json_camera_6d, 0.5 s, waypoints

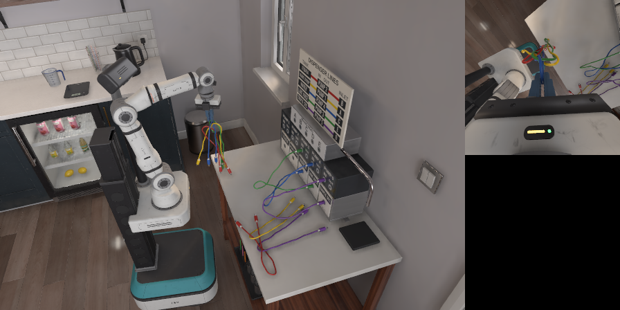R -105 -174 1570, 7 74 67, 98 9 -20, 5. Base. Camera 1997, -6 -78 -63
{"arm": {"position": [-0.105, -0.174, 1.570], "rotation": [0.207, -0.670, 0.713, 0.976, 0.092, -0.197], "gripper": 0.005}, "base": [0.000, 0.000, 0.000]}

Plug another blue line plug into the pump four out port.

{"arm": {"position": [-0.091, -0.217, 1.554], "rotation": [0.243, -0.726, 0.644, 0.966, 0.118, -0.231], "gripper": 0.000}, "base": [0.000, 0.000, 0.000]}
